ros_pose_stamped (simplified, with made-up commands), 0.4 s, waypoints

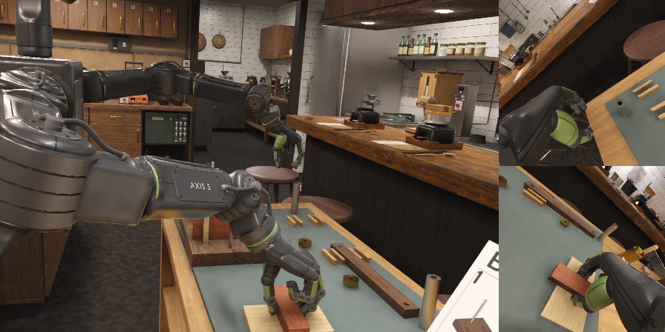R 449 -367 44, 0 0 -100, 99 -11 0, 33, tips 15 22 125, 24 70 125, 6 70 126, -10 40 66, -21 39 60. L 676 238 146, 0 0 -100, -100 0 0, 36, tips 15 -21 125, 24 -72 125, 6 -73 125, -10 -40 66, -21 -39 59. Base. Camera 179 -949 422, 29 93 -22, 96 -29 7
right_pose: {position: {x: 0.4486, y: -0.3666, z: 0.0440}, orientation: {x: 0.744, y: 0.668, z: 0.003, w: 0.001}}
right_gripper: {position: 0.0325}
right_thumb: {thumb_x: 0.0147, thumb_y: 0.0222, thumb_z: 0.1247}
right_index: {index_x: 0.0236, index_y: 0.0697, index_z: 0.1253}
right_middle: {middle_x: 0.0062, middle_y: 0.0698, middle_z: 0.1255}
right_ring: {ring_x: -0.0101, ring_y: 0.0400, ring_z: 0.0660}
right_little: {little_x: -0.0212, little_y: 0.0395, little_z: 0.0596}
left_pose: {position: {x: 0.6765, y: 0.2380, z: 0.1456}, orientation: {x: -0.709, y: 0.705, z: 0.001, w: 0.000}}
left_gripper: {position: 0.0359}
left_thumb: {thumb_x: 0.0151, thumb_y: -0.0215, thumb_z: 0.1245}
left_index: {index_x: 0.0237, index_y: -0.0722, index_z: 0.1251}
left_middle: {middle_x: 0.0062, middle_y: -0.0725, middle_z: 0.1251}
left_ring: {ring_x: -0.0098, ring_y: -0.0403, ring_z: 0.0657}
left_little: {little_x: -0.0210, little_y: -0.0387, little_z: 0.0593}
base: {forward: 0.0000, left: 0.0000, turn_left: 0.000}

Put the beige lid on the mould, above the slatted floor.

right_pose: {position: {x: 0.4485, y: -0.3669, z: 0.0522}, orientation: {x: 0.744, y: 0.668, z: 0.003, w: 0.001}}
right_gripper: {position: 0.0144}
right_thumb: {thumb_x: 0.0168, thumb_y: 0.0442, thumb_z: 0.1186}
right_index: {index_x: 0.0227, index_y: 0.0591, index_z: 0.1230}
right_middle: {middle_x: 0.0062, middle_y: 0.0610, middle_z: 0.1221}
right_ring: {ring_x: -0.0100, ring_y: 0.0400, ring_z: 0.0613}
right_little: {little_x: -0.0212, little_y: 0.0395, little_z: 0.0566}
left_pose: {position: {x: 0.6763, y: 0.2379, z: 0.1458}, orientation: {x: -0.709, y: 0.705, z: 0.000, w: 0.000}}
left_gripper: {position: 0.0361}
left_thumb: {thumb_x: 0.0150, thumb_y: -0.0216, thumb_z: 0.1245}
left_index: {index_x: 0.0236, index_y: -0.0730, index_z: 0.1249}
left_ring: {ring_x: -0.0099, ring_y: -0.0400, ring_z: 0.0653}
left_little: {little_x: -0.0207, little_y: -0.0387, little_z: 0.0592}
